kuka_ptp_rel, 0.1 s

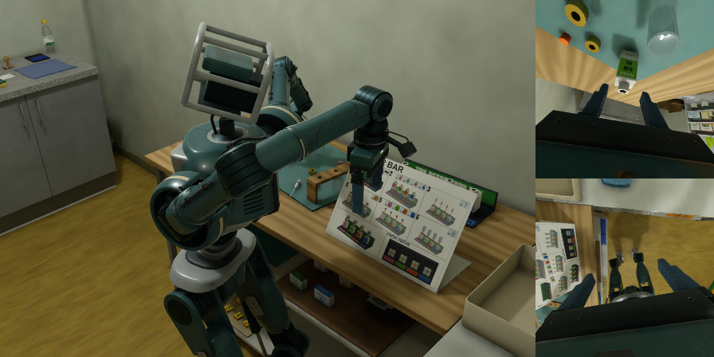R joints 134 18 -102 84 -49 98 -117, 413 -50 446, 0 0 -100, 0 -100 0, 110. L joints 52 124 -130 67 105 -55 -60, -245 721 125, -64 0 -76, 1 -100 0, 56. Torso joints 439. Base. Camera 730 -1022 1073, -43 75 -50, 88 48 -4

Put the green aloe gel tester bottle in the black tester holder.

R: PTP_REL {A1 0.02, A2 -0.06, A3 0.01, A4 -0.03, A5 0.02, A6 0.01, A7 0.03}
L: PTP_REL {A1 2.06, A2 -0.66, A3 -2.37, A4 -1.47, A5 0.20, A6 0.66, A7 -0.55}
